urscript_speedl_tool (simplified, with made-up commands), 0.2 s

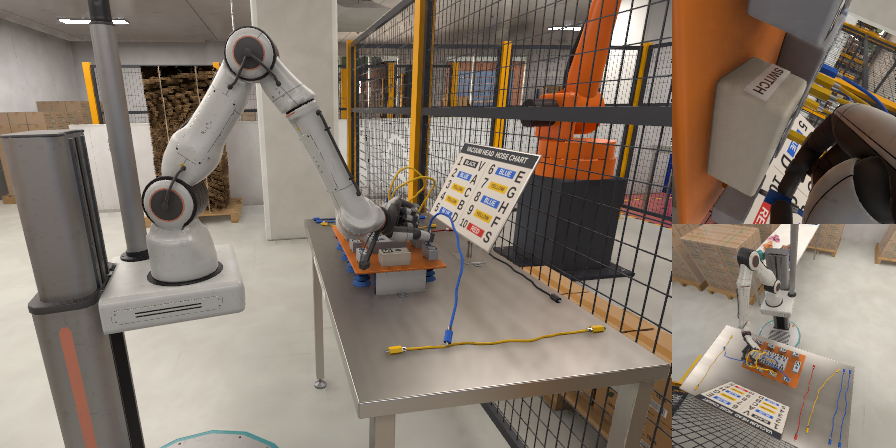R 259 347 1067, 95 28 15, -17 6 98, 0, tips 25 51 155, 26 79 157, 9 65 88, -15 61 79, -31 60 72. Base. Camera 1368, 0 28 96, 100 1 0

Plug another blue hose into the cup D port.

speedl(in_tool([0.012, -0.005, -0.009, 0.00, 0.00, 0.00]), a=5)
rq_move(255)
set_thumb([0.000, 0.000, 0.000])
set_index([0.000, 0.000, 0.000])
set_middle([0.000, 0.000, 0.000])
set_ring([0.000, 0.000, 0.000])
set_little([0.000, 0.000, 0.000])
set_base([0.000, 0.000, 0.00])
